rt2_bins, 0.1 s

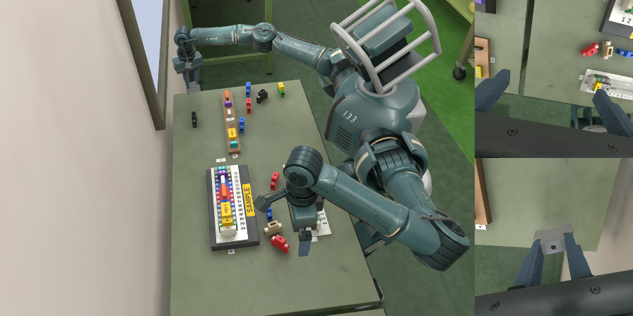R 596 -463 89, 0 0 -100, 95 30 0, 29. L 338 400 279, 0 -1 -100, -1 -100 1, 110. Base. Camera 466 868 1028, -1 -68 -73, -99 9 -7

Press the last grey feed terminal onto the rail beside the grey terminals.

0 128 128 128 128 128 128 211 128 128 128 128 128 128 0 127 137 128
